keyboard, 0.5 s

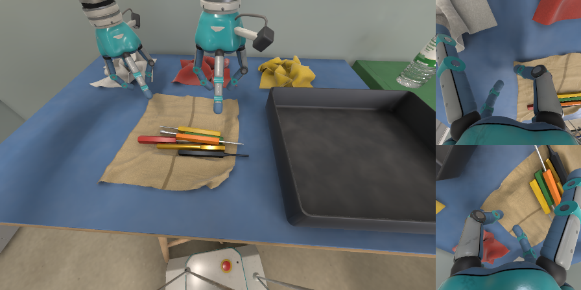R 4 195 316, 0 100 -1, -100 0 4, 27, tips 0 -20 123, 97 0 108, 0 20 123, -96 0 109. L -201 232 388, 9 100 1, 83 -8 55, 28, tips 0 21 123, 96 0 109, 0 -21 123, -96 0 109. Base. Head -9 52. Camera 278, 0 79 62, 100 0 0

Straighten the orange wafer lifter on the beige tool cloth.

R> a11 s21 q21 L> x1
